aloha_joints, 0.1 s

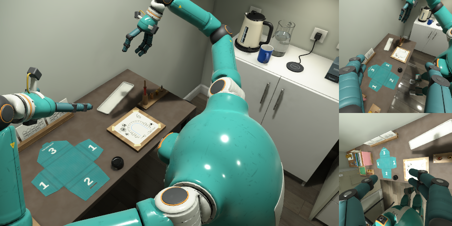R joints 62 92 -8 105 -65 90 -29, 446 -316 391, 36 43 -83, -27 -80 -53, 68, tips 0 -48 146, 12 37 147, -12 36 147. L joints 85 62 -7 100 -63 94 -102, 422 134 500, 13 -80 -59, -99 -15 -3, 126, tips 0 75 145, 12 -74 147, -12 -74 147. Torso joints 461. Base. Camera -18 533 999, 23 -67 -70, -93 -37 5
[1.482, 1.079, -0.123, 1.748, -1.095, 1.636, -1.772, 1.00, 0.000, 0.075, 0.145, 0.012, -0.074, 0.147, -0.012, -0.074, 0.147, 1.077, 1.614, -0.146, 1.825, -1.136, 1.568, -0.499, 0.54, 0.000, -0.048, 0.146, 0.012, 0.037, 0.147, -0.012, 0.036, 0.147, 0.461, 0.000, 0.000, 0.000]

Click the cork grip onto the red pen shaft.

[1.483, 1.079, -0.123, 1.748, -1.094, 1.636, -1.772, 1.00, 0.000, 0.075, 0.145, 0.012, -0.074, 0.147, -0.012, -0.074, 0.147, 1.070, 1.597, -0.239, 1.725, -1.155, 1.592, -0.347, 0.43, 0.000, -0.039, 0.146, 0.012, 0.032, 0.147, -0.012, 0.031, 0.147, 0.461, 0.000, 0.000, 0.000]
